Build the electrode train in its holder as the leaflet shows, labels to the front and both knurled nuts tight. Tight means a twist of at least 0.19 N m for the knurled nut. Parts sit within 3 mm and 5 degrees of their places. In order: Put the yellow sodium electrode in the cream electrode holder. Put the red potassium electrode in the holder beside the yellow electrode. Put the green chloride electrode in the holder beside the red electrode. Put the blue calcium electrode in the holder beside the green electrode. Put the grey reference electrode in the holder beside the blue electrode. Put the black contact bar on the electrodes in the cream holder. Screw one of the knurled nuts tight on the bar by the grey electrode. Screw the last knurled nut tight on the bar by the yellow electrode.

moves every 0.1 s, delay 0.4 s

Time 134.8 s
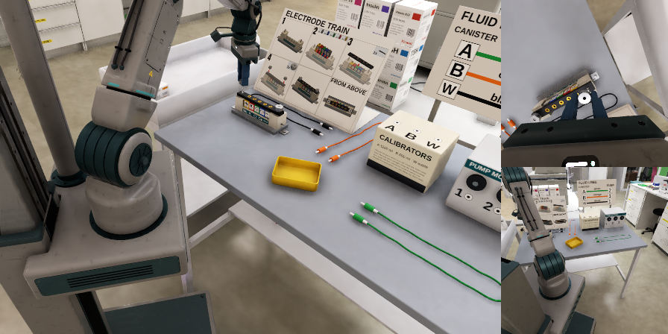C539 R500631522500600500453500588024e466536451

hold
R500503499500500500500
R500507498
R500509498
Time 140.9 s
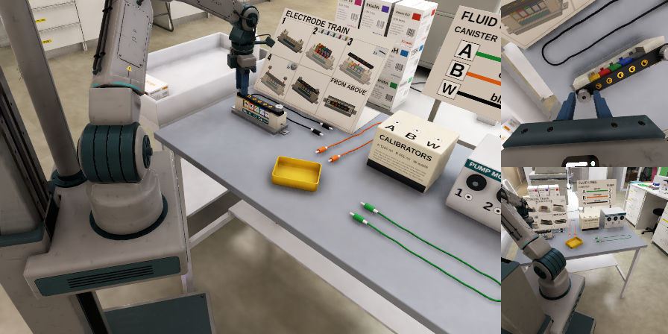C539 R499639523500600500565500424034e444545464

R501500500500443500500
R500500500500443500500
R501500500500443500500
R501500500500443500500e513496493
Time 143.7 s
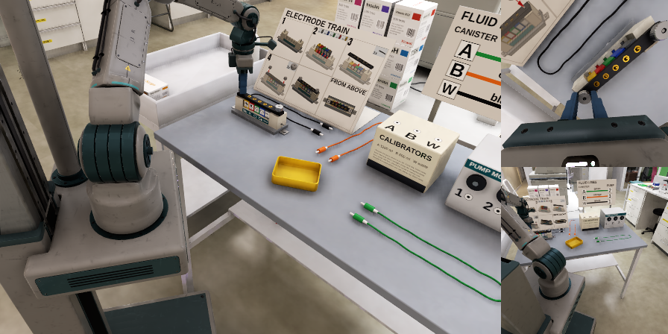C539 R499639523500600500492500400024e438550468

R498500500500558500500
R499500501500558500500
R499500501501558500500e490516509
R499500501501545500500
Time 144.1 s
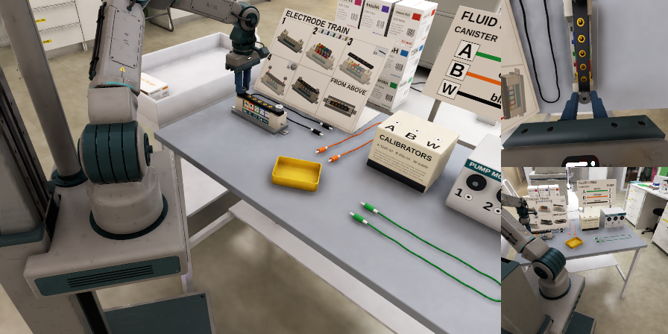C539 R499639523500600499413500450024e432556472

R499500501500522500500
hold
hold
R499500501500499500515
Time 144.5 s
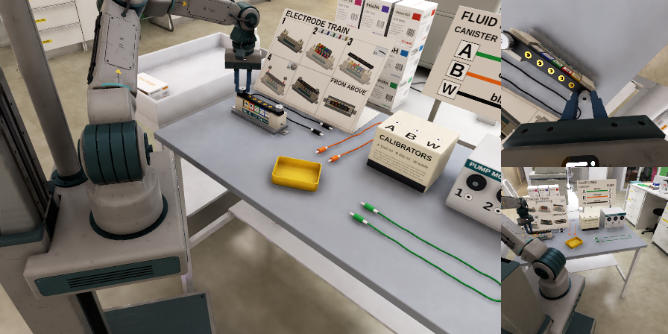C539 R499639523500600500402500521024e428562475

R499500501500499500510
hold
hold
R500500499500496500500
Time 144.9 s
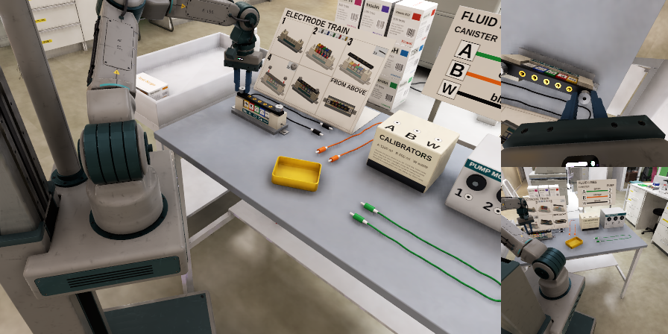C539 R499639523500600499405500532024e428562475

R500500499500476500500
R500499499500455500500e506489494
R500499499500445500500
R499500500500443500500
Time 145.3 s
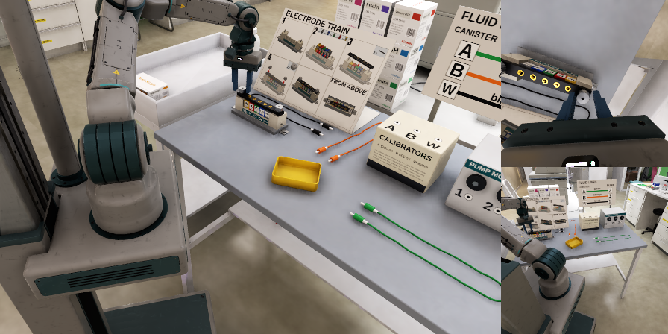C539 R499639524500600499404500529034e428562475

R499500500500442500500e510486492
R500499499500442501500
R500499499500442501500
R500499499500443500500e511487492
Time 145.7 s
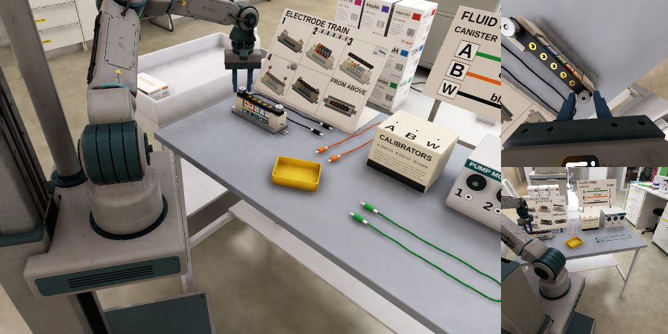C539 R499639523500600499410500456034e432556472

R500500499500443500500
R500500499500443500500
R501500499500443500500e513490491
R500499499500442500500
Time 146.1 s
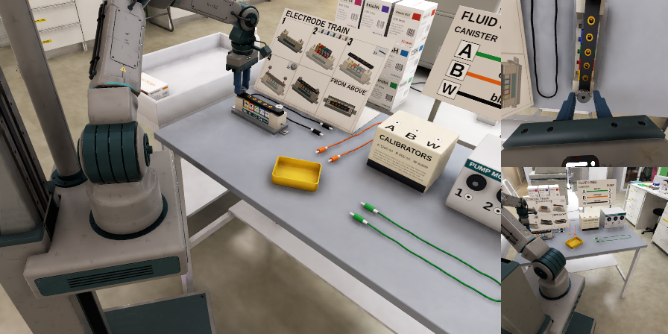C539 R499639523500600500464499407034e437550469

R500500500500442500500
R501500499500443500500e514492491
R501499499500443500500
R500500500500443500500
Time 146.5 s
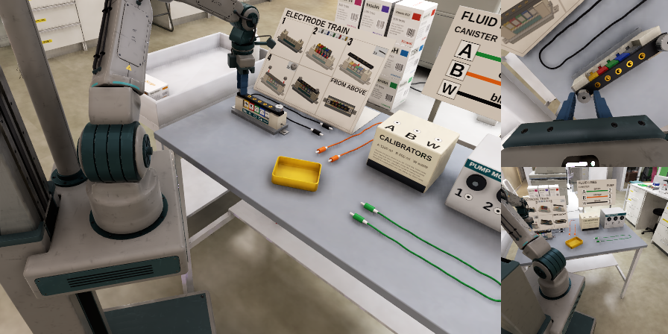C539 R499639523500600500547500412034e443546465

R501499500500443500500e514494492
R501500500500442500500
R500500500500442500500
R501500500500443500500e514495493
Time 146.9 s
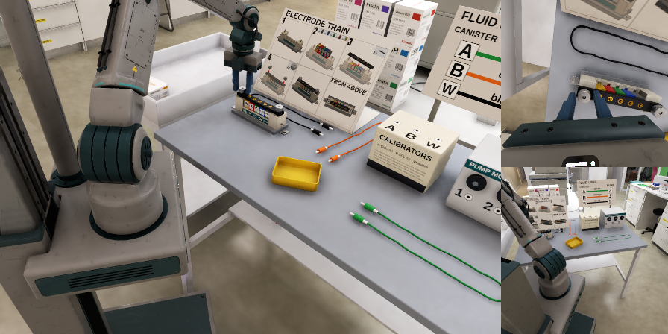C539 R499639523500600500598500478034e450542461

R500500500500443500500
R499499501500446500466
R500499500500466500500
hold
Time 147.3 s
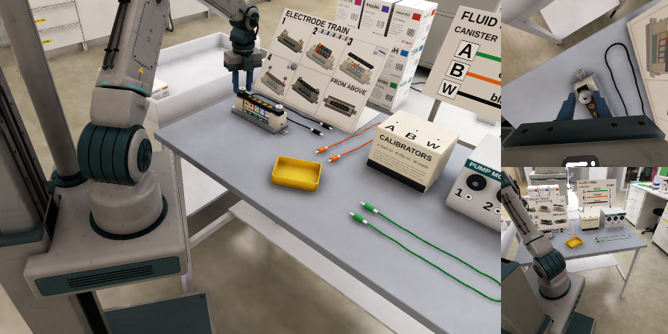C539 R500639523500600500574500567034e456540458

R500499499500499500500
R500499499500504500500
R500499499500524500500e491502504
R500499498500546500500
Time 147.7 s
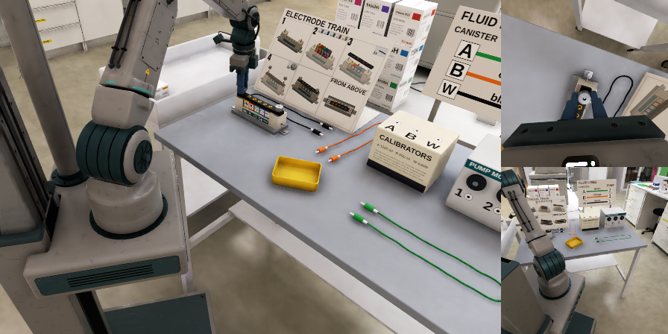C539 R500639523500600500531500595023e460539456

R500499498500556500500
R500500498500558500500
R499500498500558500500e483505509
R499500498500558500500
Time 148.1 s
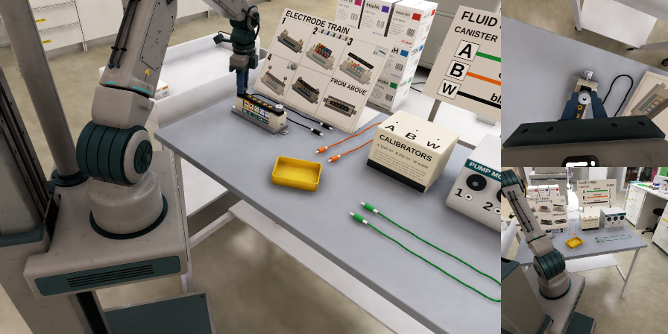C539 R500639523500600500552500585023e457540457

R499500498500558500500
R499500498499559500500e483507510
R498500499500559501500
R499500499500558500500e483509510
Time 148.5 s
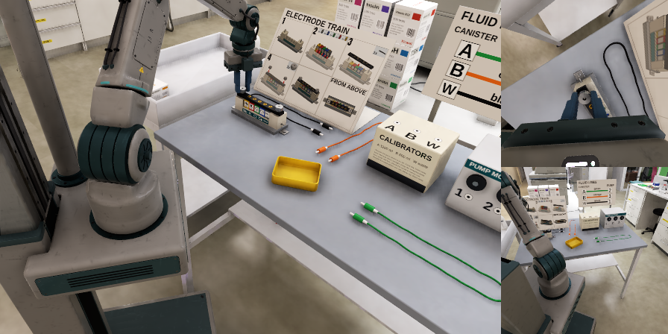C539 R500639523500600501600500507023e451542460

R499500499500557500500
R499500499500557501500
R499500499500558501500e485512510
R499500499500558500500
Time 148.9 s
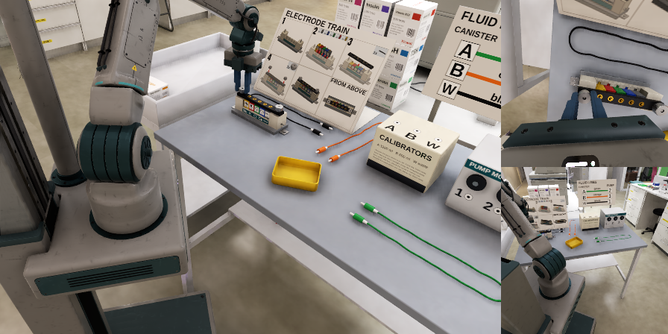C539 R499639523500600500577500436022e444545464

R499500499500558500500
R499500499500558500500
R499500499500558500500e487515510
R499500499500557500500
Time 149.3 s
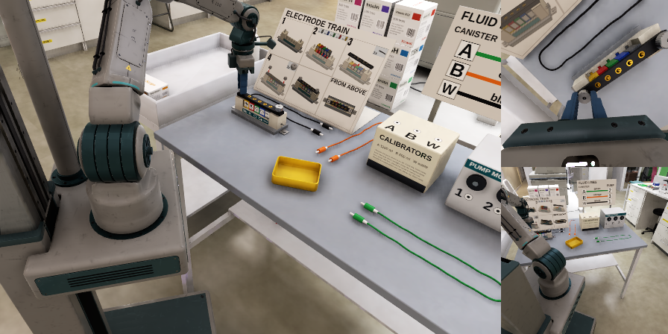C539 R499639523500600500502500400022e438549468

R499500499500557500500
R499500499500558500500e489516509
R499500499500558500500
R499500499500554500500
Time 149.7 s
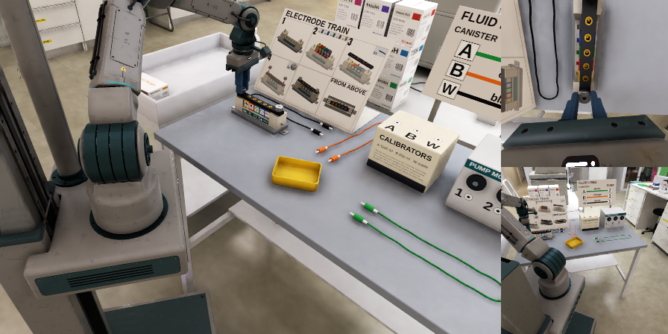C539 R499639523500600500426500433022e433555472

R499500500500534500500e494510505
hold
hold
R498500500500500500500
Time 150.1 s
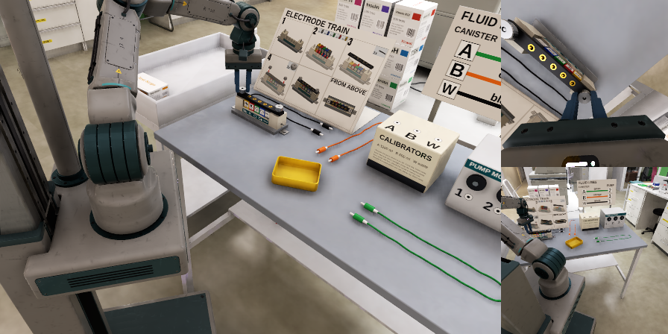C539 R499639523500600500402500521022e429561475

hold
R498500500500500500514
R499500500500499500512
R500500499500495500500
R500500499500476500500
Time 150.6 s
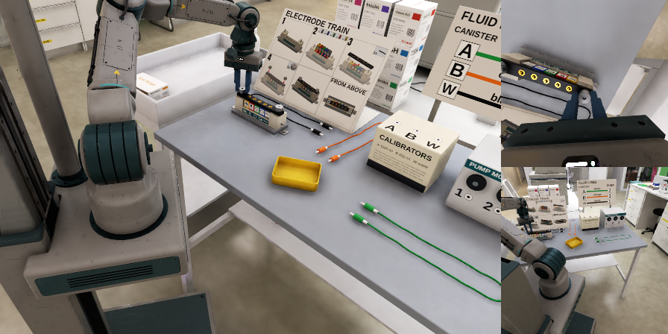C539 R499639523500600500405500531022e428562475

R500499499500456500500e506489495
R500499499500446500500
R500500500500443500500
R499500500500443500500e509487492
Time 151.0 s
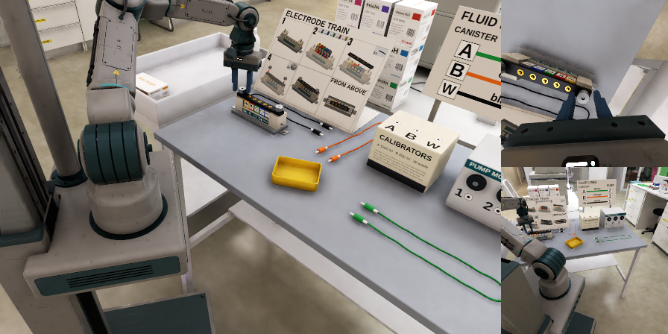C539 R499639523500600500401500517034e429561475

R500499499500443500500
R499500499500443500500
R500499499500444500500e512487491
R500499499500444500500
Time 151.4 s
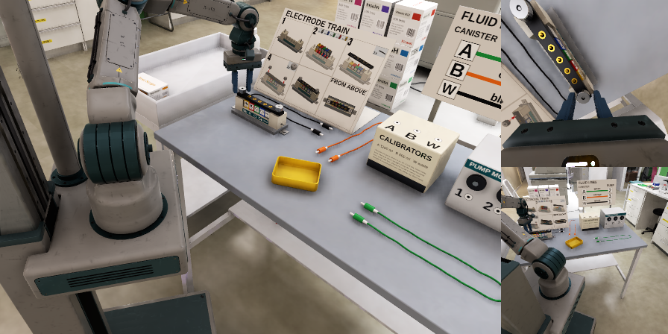C539 R499639523500600500415500448034e433555472

R500500499500443500500
R501500499500443500500e513490492
R501499499500443500500
R500499500500443500500
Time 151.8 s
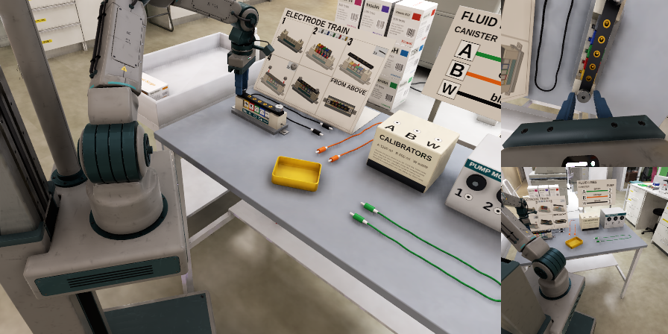C539 R499639523500600500482500402034e438549468

R501500499500444500500e514492492
R501500499500444500500
R500500500500443500500
R501499500500443500500
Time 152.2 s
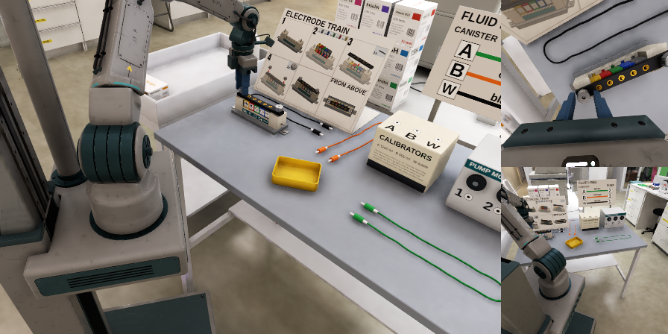C539 R499639523500600500570500429034e444545464

R501499500500444500500e513495493
R500500500500444500500
R500500500500443500500
R501500500500443500500
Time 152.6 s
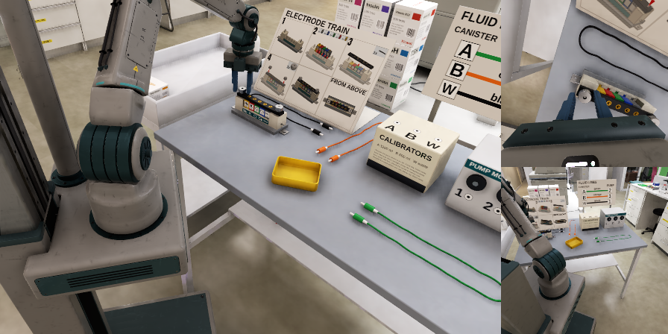C539 R500639523500600500600500506034e451542460

R500500500500443500500e512497493
R499500501501444500500
R499499501501444500500
R501499500500443500500
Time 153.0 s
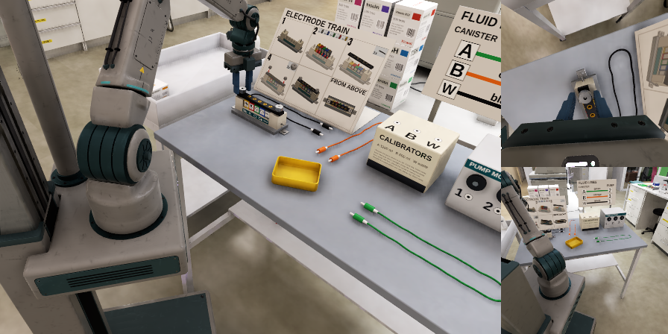C539 R500639523500600500562500578034e458540457

R500500500500447500466e511499494
R500500500500467500500
R499500500500488500500
hold
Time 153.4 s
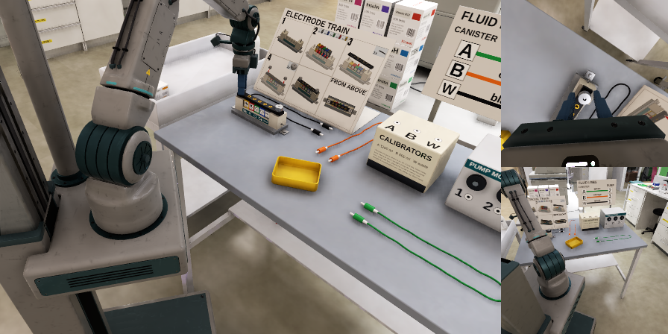C539 R500639523500600500482500598034e464539454

R500500500500504500500
R500500499500524500500
R500500499500545500500
R500500499500555500500
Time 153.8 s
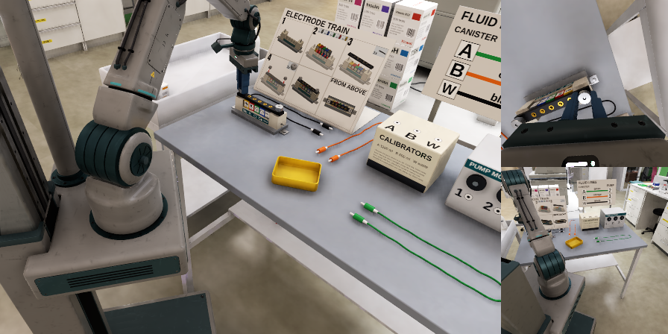C539 R500639523500600500454500589022e465539454

R500500499500557500500e484502508
R500500499500557500500
R500500498500557500500
R500500498500556500500e484504508
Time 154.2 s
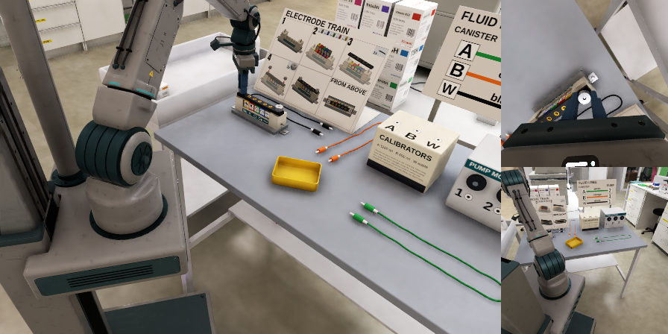C539 R500639523500600500497500600022e462539455

R499500498500556500500
R499500498499557500500
R499500498499557500500
R499500498500557500500e484507510
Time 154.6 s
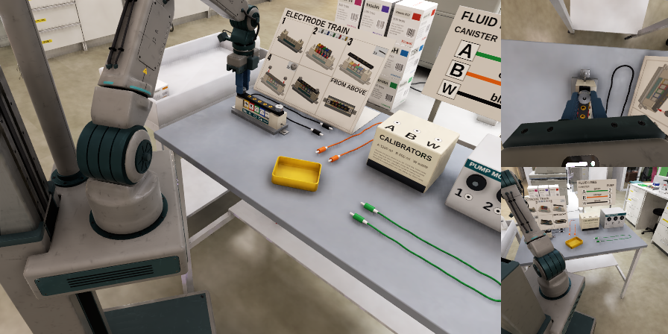C539 R500639523500600500573500568022e455540458

R498500498500557500500
R498500498500557501500
R498500498500556501500e485509510
R498500498500556501500
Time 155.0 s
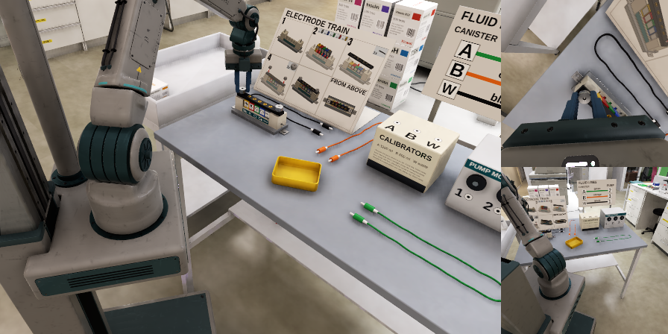C539 R500639523500600500600500491022e449543462

R498500498500557501500
R498500499500557501500
R498500499500557501500e485513511
R498500499500557501500
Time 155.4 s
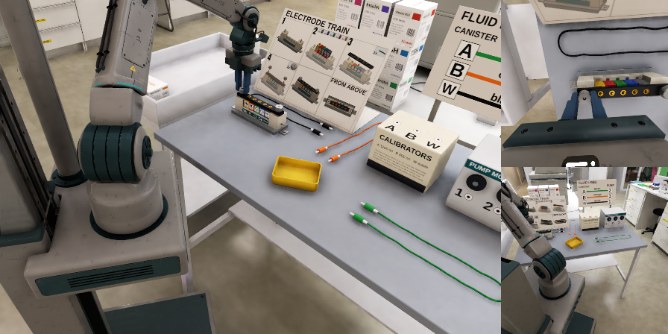C539 R499639523501600500559500419022e442546465

R498500499500556501500
R498500500500556501500
R498500500500557501500e488516509
R498500500500557501500
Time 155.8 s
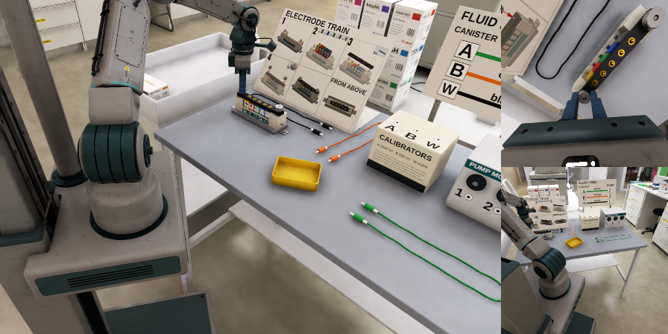C539 R499639523500600500468500405022e436551469

R499500500500557500500
R499500500500556500500e491515509
R499500500500552501500
R499500500500533500500
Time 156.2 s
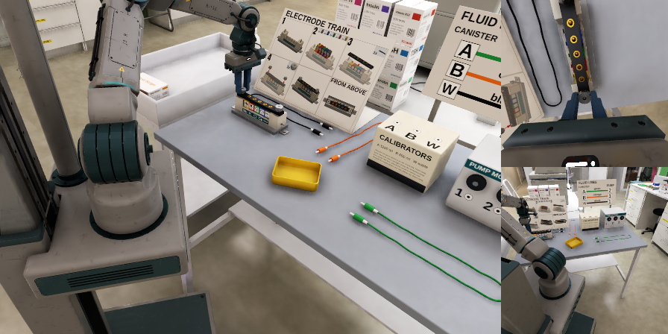C539 R499639523500600500413500451022e431557473

R499500500500512500500
R499500500500502500500
hold
R499500501500500500514
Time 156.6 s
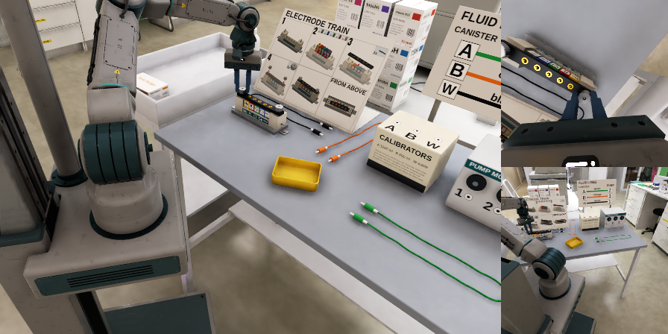C539 R499639523500600500404500529022e428562475

R499500501500499500512
hold
R500501499
R500500499500496500500
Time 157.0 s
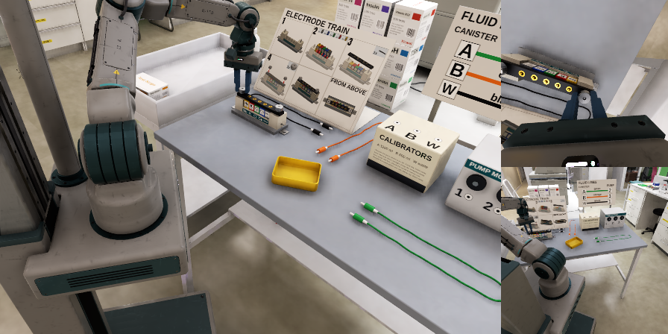C539 R499639523500600500405500532027e428562476

R500500499500477500500
R500500499500456500500e507490495
R501499499500445500500
R500499499500443500500e509487493
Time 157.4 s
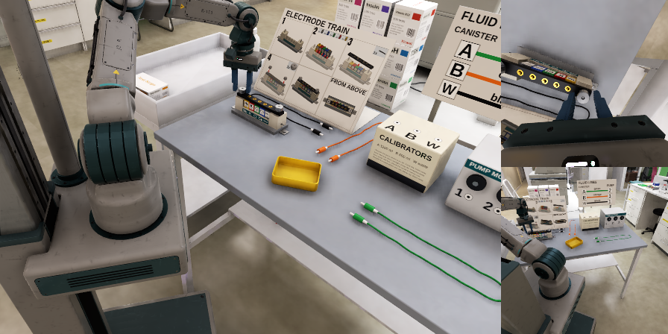C539 R499640523500600500405500530034e428562475

R499499500500443500500
R499500499500443500500
R500500499500443500500
R500500499500444500500e511489492
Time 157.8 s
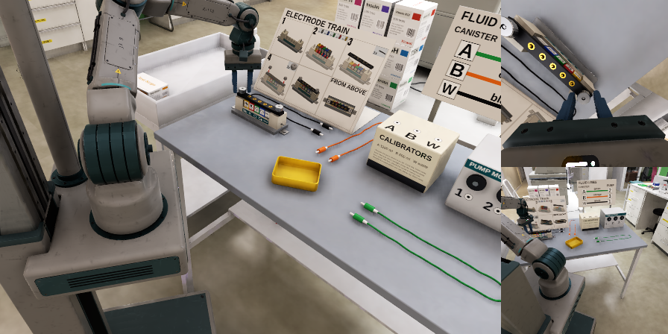C539 R499639523500600500406500467034e431557473

R500499499500444500500
R500499499500443500500
R501499499500443500500e513489492
R501500499500444500500
